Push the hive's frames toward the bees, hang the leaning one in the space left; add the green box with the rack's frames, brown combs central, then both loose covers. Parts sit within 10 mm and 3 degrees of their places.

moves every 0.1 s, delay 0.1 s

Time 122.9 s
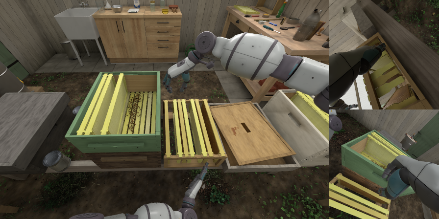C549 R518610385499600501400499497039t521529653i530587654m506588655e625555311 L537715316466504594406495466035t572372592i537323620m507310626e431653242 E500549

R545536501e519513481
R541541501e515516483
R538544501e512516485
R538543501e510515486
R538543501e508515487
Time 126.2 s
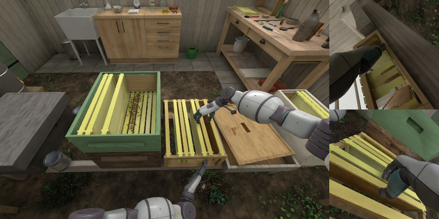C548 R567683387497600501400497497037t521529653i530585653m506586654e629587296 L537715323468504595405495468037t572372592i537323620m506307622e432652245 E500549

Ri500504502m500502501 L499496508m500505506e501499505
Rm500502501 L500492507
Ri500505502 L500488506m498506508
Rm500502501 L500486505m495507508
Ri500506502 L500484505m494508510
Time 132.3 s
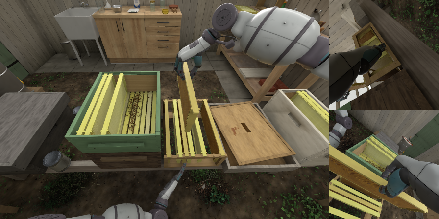C549 R523587385500600507400500497018t522534653i533572655m506573655e631546307 L501715314466503594406495466035t572372592i537323620m507310626e401645240 E500549

R449473500e470486523
R446481500e467488523
R444489500e464492523
R443494500e462494522
R443499499e461497521
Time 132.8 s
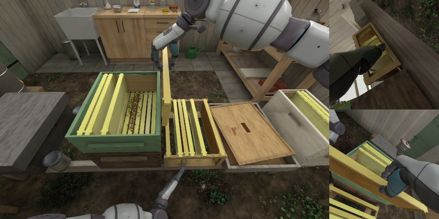C549 R496577385500600507400500497018t522534653i533572655m506573655e614539319 L501715315466503594406495466035t572372592i537323620m507310626e401645240 E500549

R443501499e461497519
R442500499e458497518
R442501500e456497517
R443501499e456497515
R445502499e456498513
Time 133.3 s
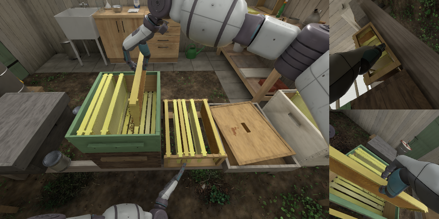C549 R467577384500600507400500497018t522534653i533572655m506573655e592537329 L501715315466503594406495466035t572372592i537323620m507310626e401644240 E500549

R451499499t504538485m501485492e460497510
R459499500e466498507
R470499500e476498504
R479499500
R490499500
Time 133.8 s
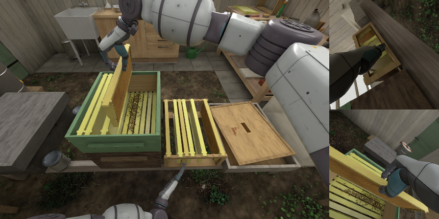C549 R446578384500600507400500497018t522534653i533572655m506573655e573536334 L501715315466503594406495466035t572372592i537323620m507310626e401645240 E500549

R497499499
hold
hold
R499506500500500498500
R498513499500500496500
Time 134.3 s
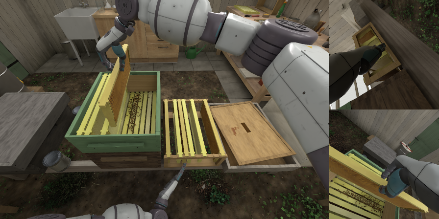C549 R444578384499600507400500497018t522534653i533572655m506573655e570536335 L501715315466503594406495466035t572372592i537323620m507310626e401645240 E500549

R497520498499500495500
R497522498499501495500
R496527499499501496500e490507501
R495531499499500498500e491511501
R493537500e492518500
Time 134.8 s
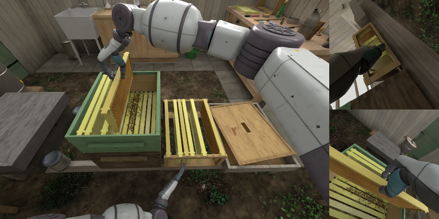C549 R442591383507600505400508498018t522534653i533572655m506573655e566539335 L501715315466503594406495466035t572372592i537323620m507310626e401645240 E500549

R493541500e492522500
R491541500499500500500e490522499
R489538499e488521499
R486530499t505539485e485517499
R484524498e484513499
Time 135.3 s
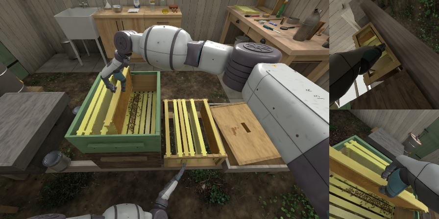C549 R438611383508600503400508497018t522534653i533572655m506573655e560550335 L501715314466504594406495466035t572372592i537323620m507310626e401645240 E500549

R483517498e484509499
R484514498e484507500
R483508499e483504500
R482504499e483502499
R487502500e488501499
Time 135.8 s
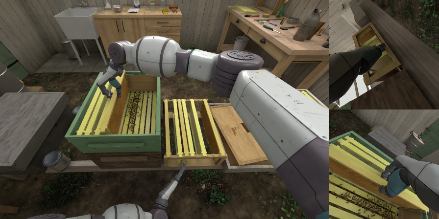C549 R429619383508600503400508497018t522534653i533572655m506573655e552555334 L501715315466503594406495466035t572372592i537323620m507310626e401645240 E500549

R497502499e498501500
R516504500m501484491e516502500
R529506501e527503500
R525507503e521505499
R511507503e507505499
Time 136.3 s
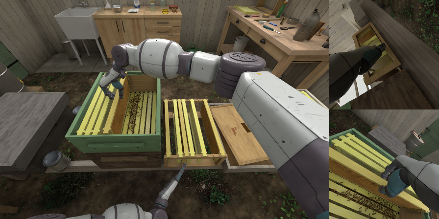C549 R434622383508600504400508498018t522534653i533571655m507572654e554556334 L501715315466504594406495467035t572372592i537323620m507310626e401645240 E500549

R500505500e500503500
R498506498501500500500e501502500
R499506497e501502500
R501503500502500500500
hold
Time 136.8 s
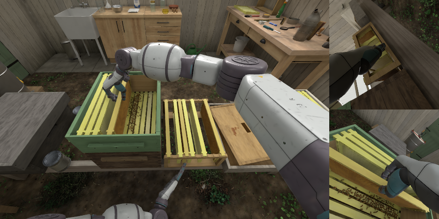C549 R435626383507600505400507497018t523534653i533571655m507572654e557558334 L501715315466503594406495466035t572372592i537323620m507310626e401645240 E500549

hold
hold
R500501500t504529490i496480491m500488494
R500500500500500500500t501510498i498493498m500496498
R502499500t501500500i501500500m500501500
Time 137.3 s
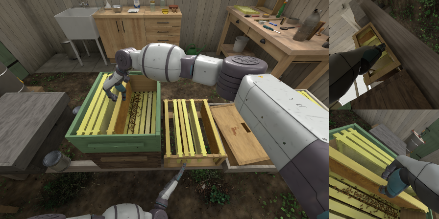C549 R435626383507600506400507497018t522533653i531571654m507572654e557558334 L501715315466503594406495466035t572372592i537323620m507310626e401645240 E500549

R503499501t501500500i502501500
R504497500i501501500m500501500
R504492500t500500499
R503480500t500498499i501502499m500502499
R503469500t500495499i500508499m500508499
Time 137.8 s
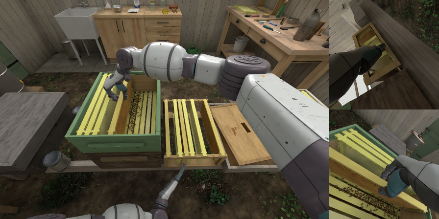C549 R436624383507600506400507498024t523531653i533575655m507575655e558558334 L501715315466504594406495467035t572372592i537323620m507310626e401645240 E500549

R514464500t499494500i499514499m500512500e516480502
R529468500499500501500t499496500i497511500m499510500e530482500
R546479501t499500500m499505500e544490496
R555491501498500502500t499502500e550499492
R559499501t500503500i499500500e553504489
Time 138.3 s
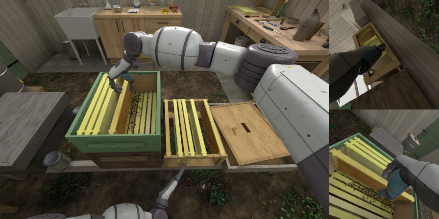C549 R450610384506600506400506497041t522526653i530588654m506587654e570550334 L501715315466503594406495467035t572372592i537323620m507310626e401645240 E500549

R559500500498500501500e551504487
R559500500498500501500e549504485
R558498501498500501500e547503483
R559500501498500501500e545504482
R559500501498500501500e544504480
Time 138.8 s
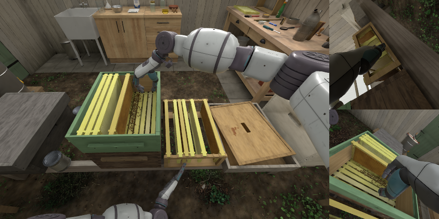C549 R480609384504600504400504497039t522529653i530588654m506588654e596552327 L501715315466504594406495467035t572372592i537323620m507310626e401645240 E500549

R558499501498500501500e542502479
R558499500498500501500e539502478
R558502500498500501500e537503477
R557505501e534504477
R551518501499500501500e529509478
